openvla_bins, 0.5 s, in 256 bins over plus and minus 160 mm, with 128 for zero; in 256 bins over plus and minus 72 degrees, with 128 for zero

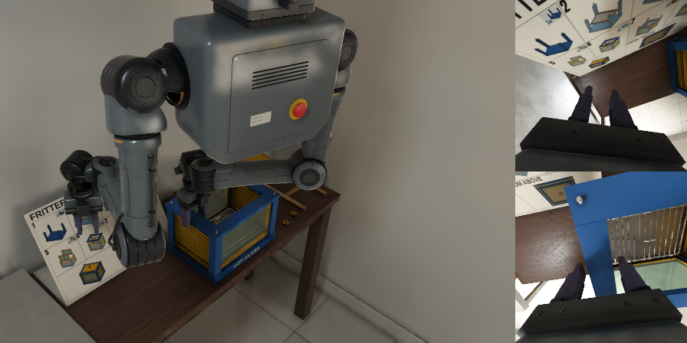R -198 145 1527, -7 82 56, 64 -39 66, 60. L -477 159 1377, -8 82 57, 97 -8 24, 32. Base. Camera 1195, 7 -82 -57

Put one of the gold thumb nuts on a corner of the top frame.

130 102 110 128 128 128 164 128 128 128 128 128 128 88 128 128 128
